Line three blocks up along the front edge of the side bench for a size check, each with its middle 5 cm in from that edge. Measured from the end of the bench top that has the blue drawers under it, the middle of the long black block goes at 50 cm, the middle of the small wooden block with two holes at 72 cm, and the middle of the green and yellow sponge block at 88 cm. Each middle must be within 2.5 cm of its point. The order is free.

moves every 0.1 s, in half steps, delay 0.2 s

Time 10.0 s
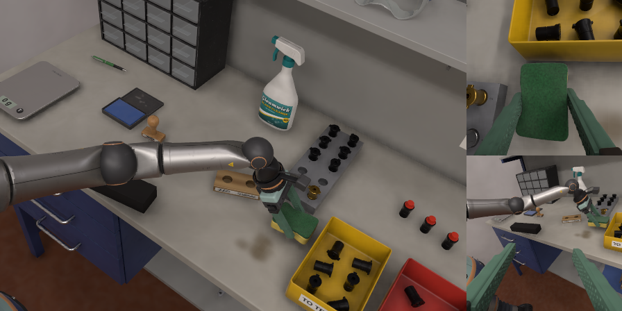C547 R511662297487528595595531503080e478698217 L564722409551586491460514409060e464677405

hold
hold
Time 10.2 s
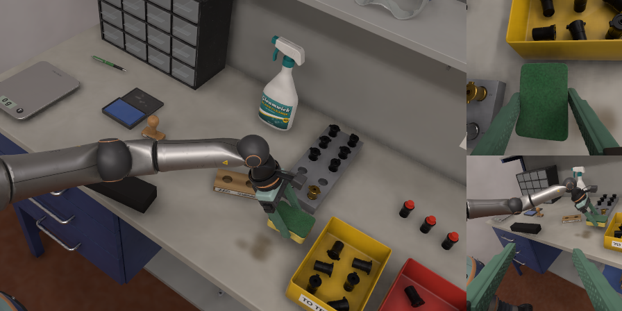C547 R511662298487528595595531503080e478698217 L562720408551586491460514409064e461678408

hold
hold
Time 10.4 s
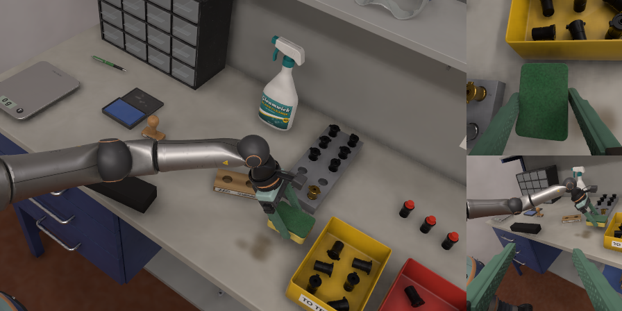C547 R511662298487528595595531503080e478698217 L562720408551586491460514409066e461678408

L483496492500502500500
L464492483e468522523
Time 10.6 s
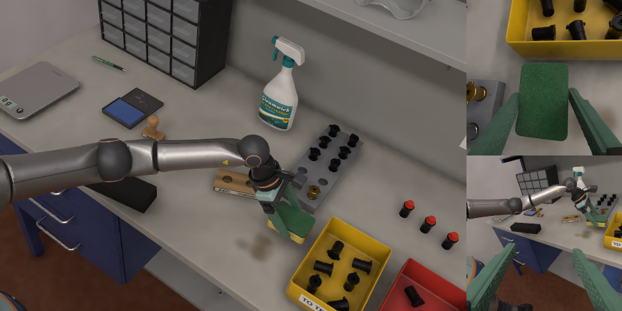C547 R511662298487528595595531503080e478698217 L562720408551586491460514409068e461678408

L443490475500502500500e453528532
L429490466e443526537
